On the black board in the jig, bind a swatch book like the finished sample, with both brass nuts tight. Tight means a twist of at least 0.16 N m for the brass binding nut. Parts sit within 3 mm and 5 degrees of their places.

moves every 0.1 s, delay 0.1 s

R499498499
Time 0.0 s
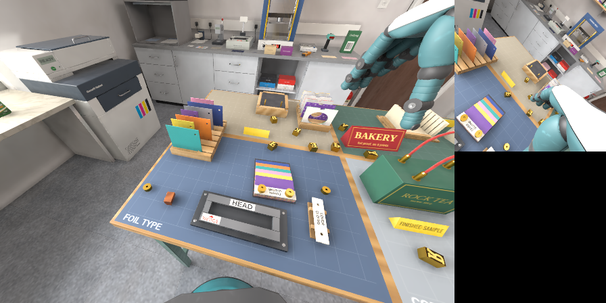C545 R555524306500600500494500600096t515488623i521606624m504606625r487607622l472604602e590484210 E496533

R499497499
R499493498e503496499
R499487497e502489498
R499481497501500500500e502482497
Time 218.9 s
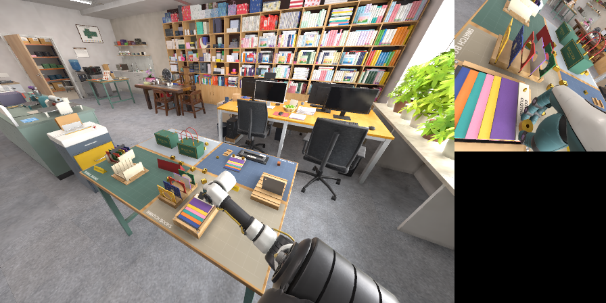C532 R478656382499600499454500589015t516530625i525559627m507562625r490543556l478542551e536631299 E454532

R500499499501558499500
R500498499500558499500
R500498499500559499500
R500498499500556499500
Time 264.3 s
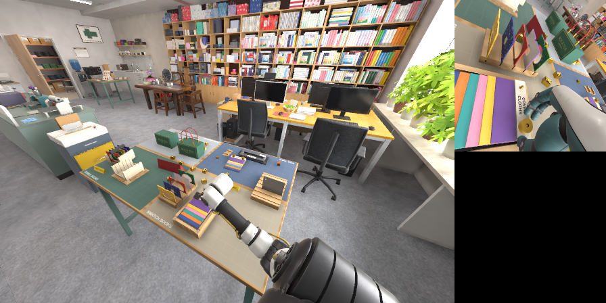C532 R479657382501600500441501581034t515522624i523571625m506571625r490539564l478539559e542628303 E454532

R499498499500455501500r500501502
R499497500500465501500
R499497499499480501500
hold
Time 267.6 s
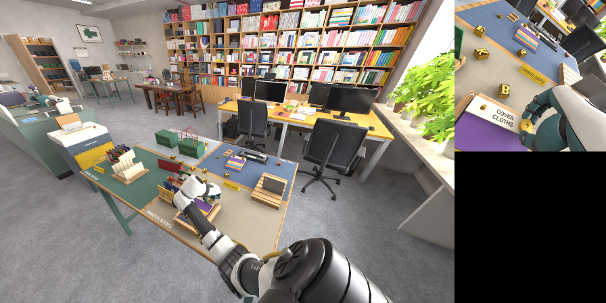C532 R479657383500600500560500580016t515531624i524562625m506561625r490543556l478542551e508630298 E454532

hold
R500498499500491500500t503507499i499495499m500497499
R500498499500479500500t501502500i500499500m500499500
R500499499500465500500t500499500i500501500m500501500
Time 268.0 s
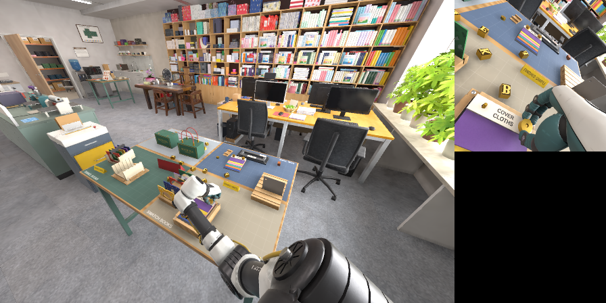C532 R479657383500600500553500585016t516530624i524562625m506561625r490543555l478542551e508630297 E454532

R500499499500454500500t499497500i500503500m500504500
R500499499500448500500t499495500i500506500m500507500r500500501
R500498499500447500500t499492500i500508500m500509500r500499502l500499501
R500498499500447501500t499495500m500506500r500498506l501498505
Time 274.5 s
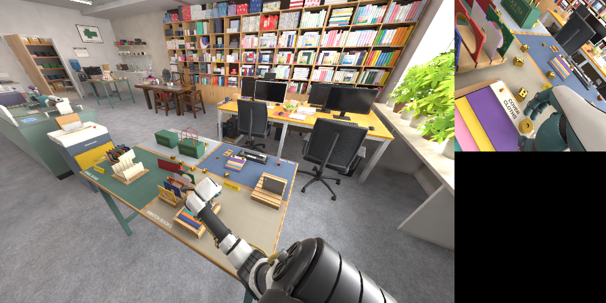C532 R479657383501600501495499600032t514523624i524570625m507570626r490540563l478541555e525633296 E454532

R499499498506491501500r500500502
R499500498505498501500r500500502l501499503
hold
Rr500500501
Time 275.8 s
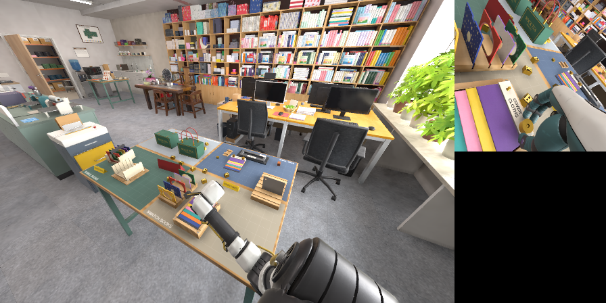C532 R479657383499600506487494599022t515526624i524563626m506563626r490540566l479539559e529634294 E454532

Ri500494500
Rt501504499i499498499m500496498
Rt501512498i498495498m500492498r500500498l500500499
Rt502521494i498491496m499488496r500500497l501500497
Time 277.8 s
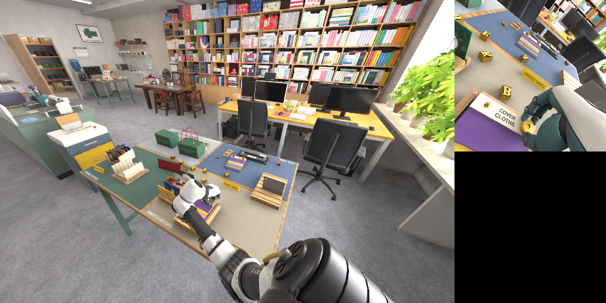C532 R479657383503600506555494583013t510531623i525557625m505560626r490542556l478541551e508631295 E454532

hold
hold
R501498498500492499500t506513497i498494498m501492497
R501498498499483499500t499500500i500499500m500499500
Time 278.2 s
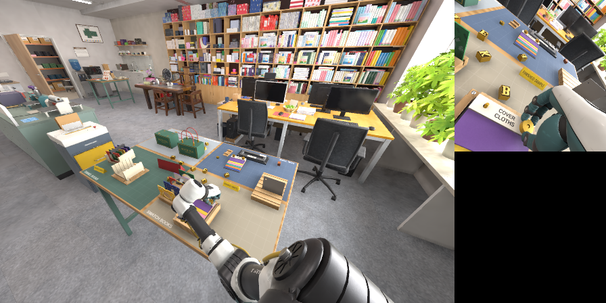C532 R479657382503600505555494583013t511531623i525558625m505560626r490543556l478541551e509631294 E454532

R501498498499470498500t499498500i500502500m500502500
R501498498499461498500t499496500i500504500m499504500
R500498498499458498500t500492500i501510500m500511500r500499502l500499501
R500497499499462499500t503492500i500511499m501510499r500497503l500499504
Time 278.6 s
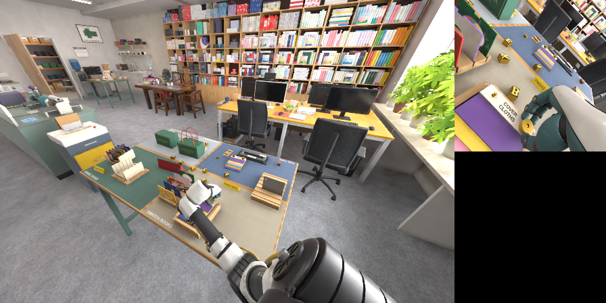C532 R479657382504600505516494599021t511527624i525562625m505563626r490542556l478541551e521634293 E454532

R499498499500475501500t503497501i498508500m501505500r500498506l500499503
R499498498501489504500t503500501i498503501m501501500r500499504l501499505
Ri499500501r500500503l501499504
Rt501501500r500500502l501499504
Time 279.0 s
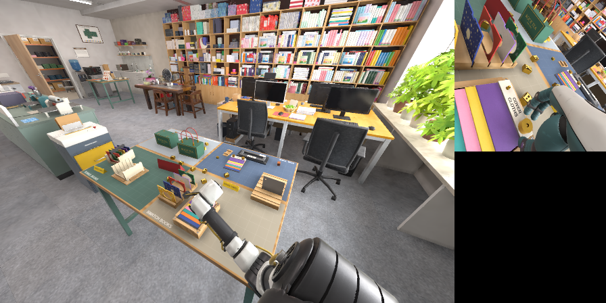C532 R479657382500600506486494599034t514522624i524572626m506571626r490540562l478540556e528634294 E454532

Rt501501500r500500502l500500502
Rr500500502
Rr500500502l500500501
hold
R500499499
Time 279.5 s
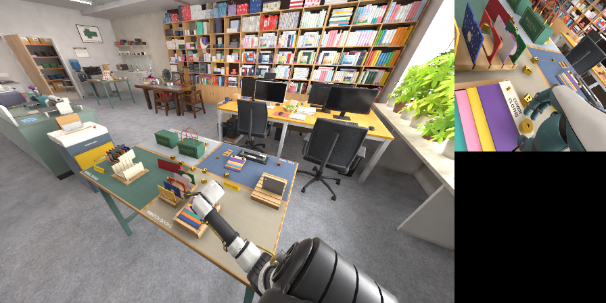C532 R479657382500600506486494599033t515523624i524571626m506571626r490540565l479539560e529634294 E454532

R500499500
hold
hold
R500499499
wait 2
Rt500505500i500493500m500494500
hold
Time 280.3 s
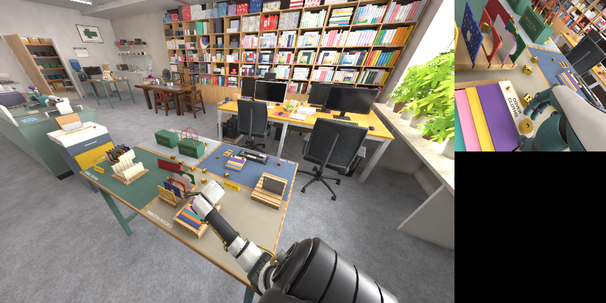C532 R479657383500600506486494599032t515523625i524571626m506571626r490540565l479539560e529634294 E454532

Rt500505500i500493500m500494500
Rt500499500i500493500m500494500
Ri500493500m500494500
Ri499498499m500494499
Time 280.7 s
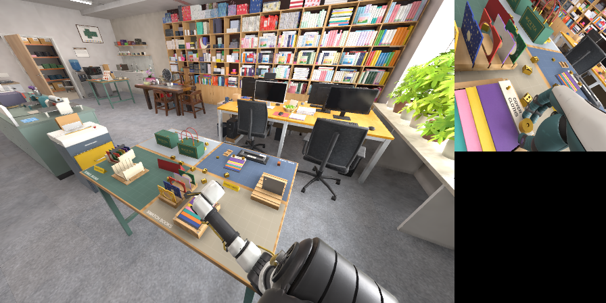C532 R479657383500600506486494599022t515526625i524563626m506563626r490540565l479539560e529634294 E454532

Rt500505499i499496499m500498499
Rt501515496i498492497m500495497r500501499l500500498
Rt502526492i498486495m500490494r500500497l501500497
Rt503532488i497483493m499485492
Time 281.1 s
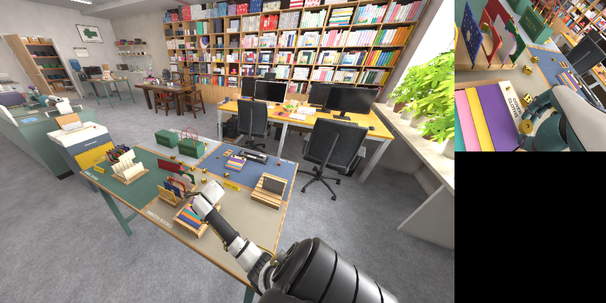C532 R479658382500600506486494599020t516526625i524560626m506560625r490540565l478539559e529634294 E454532

Rt501531488i497483493r500500497l501501497
Ri497483493m499485493r500500497
R500498498501504500500t499530488r500500497l500500498
R500498498501512500500r500500497l500500498
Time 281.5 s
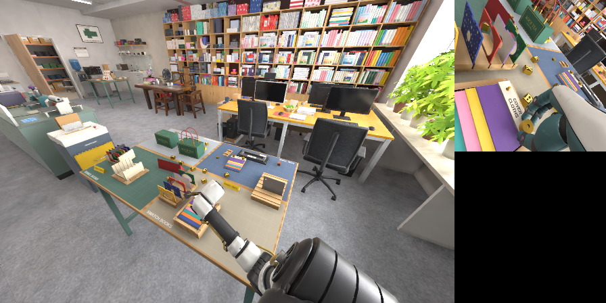C532 R479658382500600505487495599015t518529624i525559625m505559625r490540561l479540555e528634294 E454532

R500498498501518500500
R500498499501520500500t499529488r500501498l500501498
R500498499500521500500
R501498498500521500500i496487495r499501498l500501498
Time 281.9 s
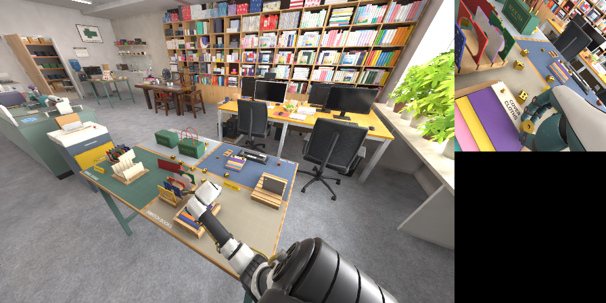C532 R479658383500600506511494599014t514530624i525556625m506560625r491541558l479540553e520634293 E454532

R501497498500521499500
R501498498500521499500t505528489m499483492r499501499l500501499
R501498499500521499500
R502497499501522500500t508527489m500482491r500502499
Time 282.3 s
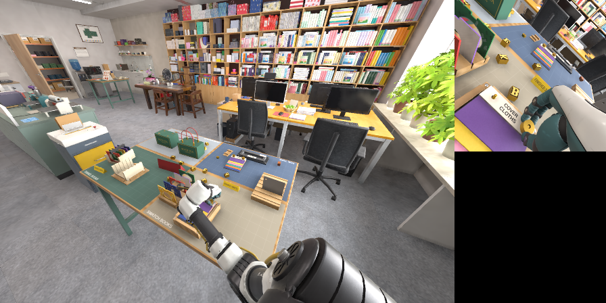C532 R479658382502600505539494592012t510531623i524556625m505561625r490541556l478541551e512632294 E454532

R502497498500518500500
Rt511527490
R502498498500503499500
Rt513528489
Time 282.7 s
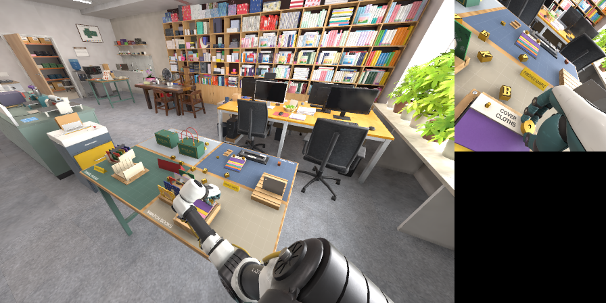C532 R479658383503600505556494583012t508531623i524555625m505561625r490543556l478542551e508631295 E454532

hold
Rt511521493i497491496m500486494
Rt504507498i499497499m500495498
Rt500499500i500501500m500501500
Rt500497500i500503500m500503500
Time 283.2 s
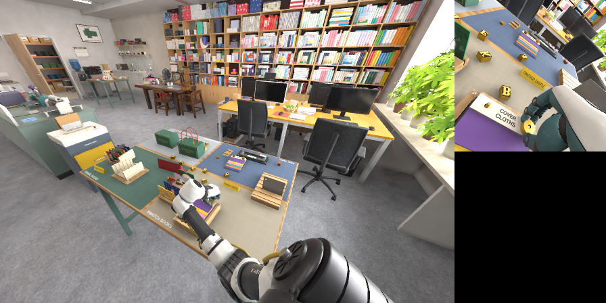C532 R479658383504600505556493583014t508530623i525556625m506562626r490543556l478542551e508631295 E454532

Rt500495500i500505500m500505500
Rt503487500i500517499m500513499r500498504l501498502
Rt505491501i499518499m500510500r500499504l501497503
Rt505495501i499512500r500498507l500498505
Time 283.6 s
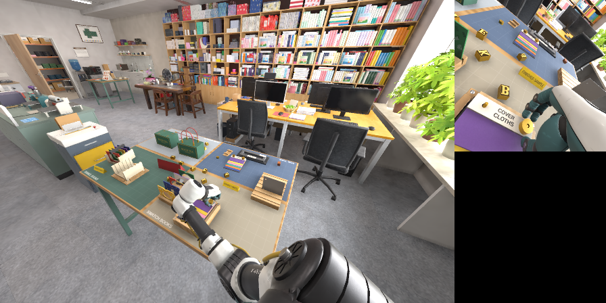C532 R479658383504600505556494583038t511519624i525572624m506573625r490541559l479540553e508631295 E454532

Rt503500501i499502501
Rm501500500r500500503l500500502
Rt501501500r500500502l501500502
Rr500500502
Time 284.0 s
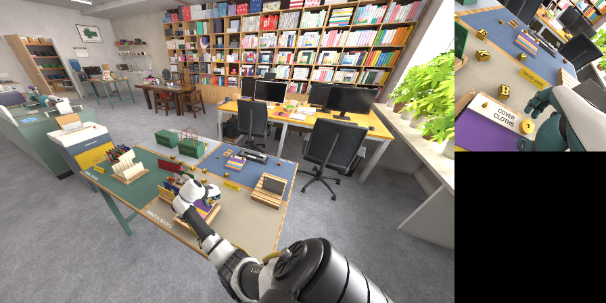C532 R479658383504600505556494582040t514519624i524574625m507574625r490541564l479539557e508631295 E454532

Rt501500500l501500502
Rr500500501l500500502
R500496499r500500501
R500490499
R500482499
R500472499
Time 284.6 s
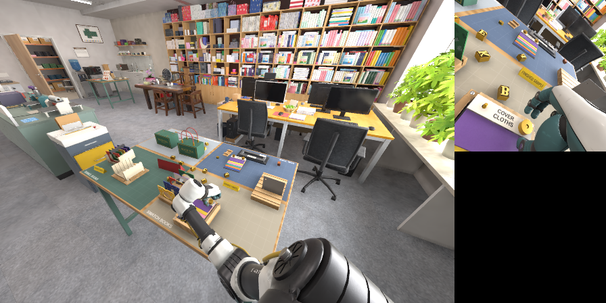C532 R479656383504600505556494582040t515519624i524574625m507574625r490541566l479539559e507631295 E454532

R500466501500499500500
R503464512501492499500
R507466526502485497500
R511472536503478496500
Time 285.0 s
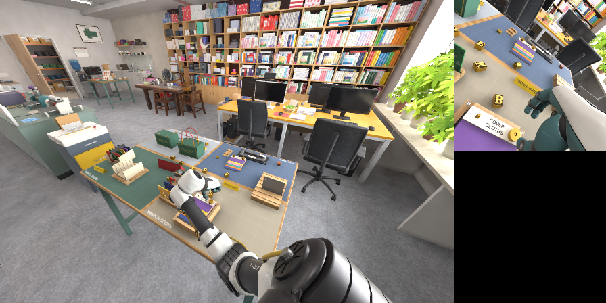C532 R480643386504600506550492586040t515519624i524574625m507574625r490541566l479539560e508627302 E454532

R513478540503473496500
R514486535503470497500
R512490527502469498500
R507496516500468500500
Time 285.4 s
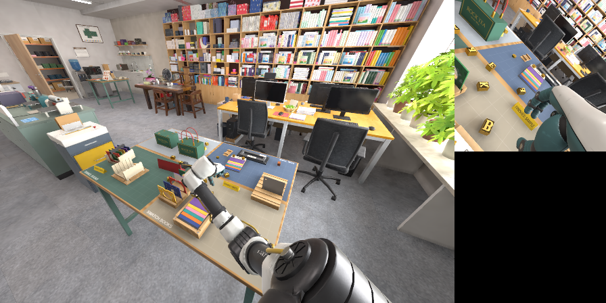C532 R485636401506599512514488598040t515519624i524574625m507574625r490541566l479539560e522624312 E454532

R502500509498468501500
R498505501496469501500
R496506497494469500500
R494505496493470500500
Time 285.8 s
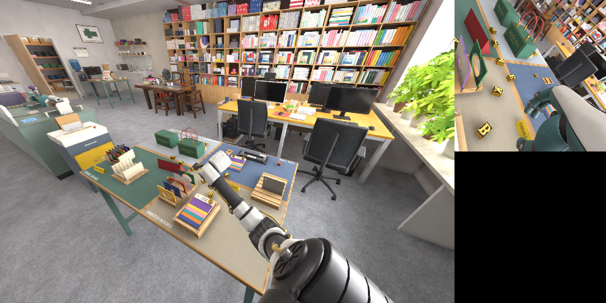C532 R486636405502599510476491597040t515519624i524574625m507574625r490541566l479539560e533621316 E454532

R494503497493470500500
R493498500495470500500
R493492503496472500500
R494489506498476500500
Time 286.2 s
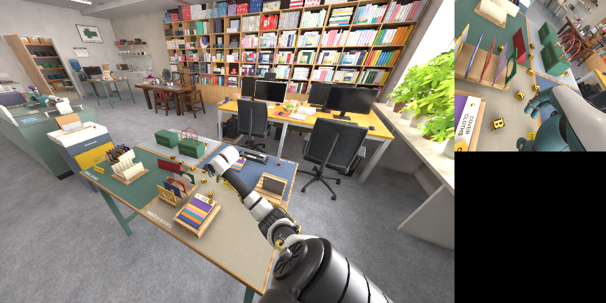C532 R483638404500600501438499578040t515519624i524574625m507574625r490541566l479539560e540614321 E454532

R495489506500481500500
R497492503501489501500
R499495500500496501500
hold
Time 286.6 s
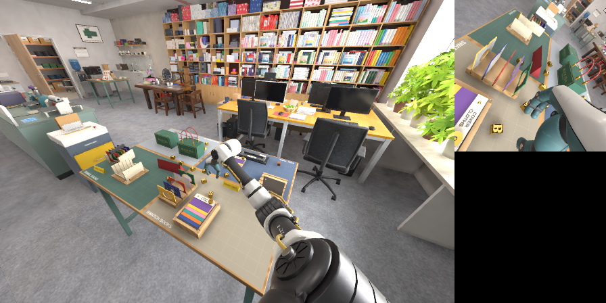C532 R481634407500600500419500559040t515519624i524574625m507574625r490541566l479539560e538609326 E454532

hold
hold
B497499503
B486497513
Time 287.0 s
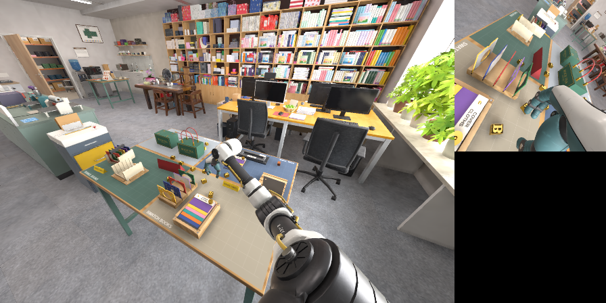C532 R481634407499600500419500558040t515519624i524574625m507574625r490541566l479539560e538609327 E454532

B472494527
R504496495501500500500 B460492539
B451489547
B446488551
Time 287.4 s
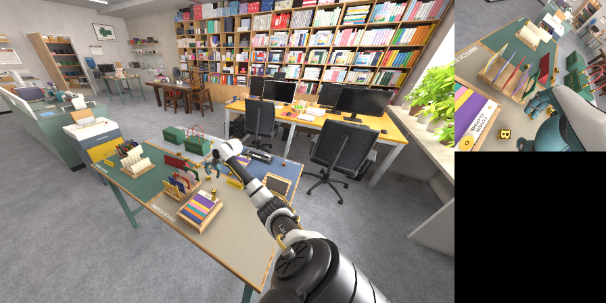C533 R483635406500600500419500558040t515519624i524574625m507574625r490541566l479539560e541609325 E454532

B447488550
B453489545
B463491536
B477495523
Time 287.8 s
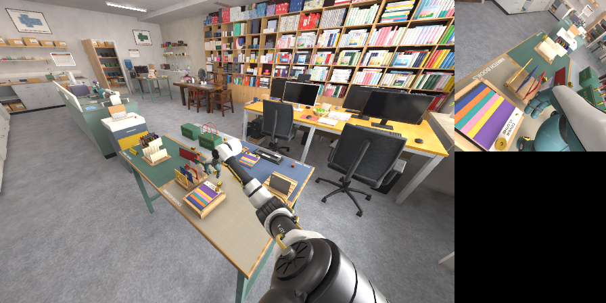C532 R481634408499600500419499558040t515519624i524574625m507574625r490541566l479539560e536609328 E454532

B491498510
B497497502
B494493499
B488487499
